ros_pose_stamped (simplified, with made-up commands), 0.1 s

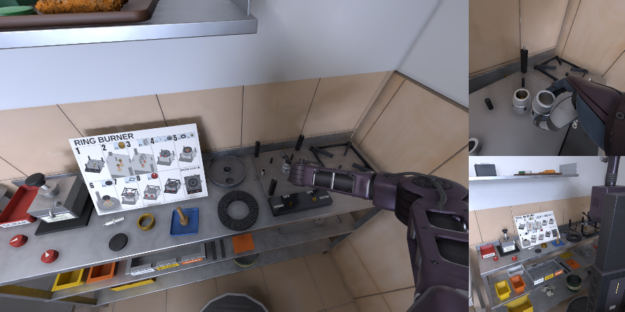R 594 -212 91, 41 23 -88, 50 -87 0, 35, tips 13 15 104, 20 63 105, 5 63 105, -8 36 47, -18 35 43. Base. Camera 131 2 676, 67 4 -74, 5 -100 0
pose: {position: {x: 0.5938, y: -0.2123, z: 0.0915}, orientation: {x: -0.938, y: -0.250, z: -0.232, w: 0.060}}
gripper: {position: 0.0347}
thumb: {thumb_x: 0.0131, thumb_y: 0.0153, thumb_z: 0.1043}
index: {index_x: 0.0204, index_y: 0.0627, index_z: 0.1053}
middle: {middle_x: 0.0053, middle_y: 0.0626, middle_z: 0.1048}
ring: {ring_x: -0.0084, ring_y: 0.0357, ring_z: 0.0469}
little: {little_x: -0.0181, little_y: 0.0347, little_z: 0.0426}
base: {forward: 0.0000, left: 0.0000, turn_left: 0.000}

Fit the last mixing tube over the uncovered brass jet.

pose: {position: {x: 0.5938, y: -0.2133, z: 0.0867}, orientation: {x: -0.938, y: -0.249, z: -0.232, w: 0.060}}
gripper: {position: 0.0198}
thumb: {thumb_x: 0.0145, thumb_y: 0.0344, thumb_z: 0.0999}
index: {index_x: 0.0191, index_y: 0.0521, index_z: 0.1033}
middle: {middle_x: 0.0051, middle_y: 0.0532, middle_z: 0.1020}
ring: {ring_x: -0.0084, ring_y: 0.0359, ring_z: 0.0466}
little: {little_x: -0.0175, little_y: 0.0340, little_z: 0.0432}
base: {forward: -0.0001, left: 0.0002, turn_left: 0.000}
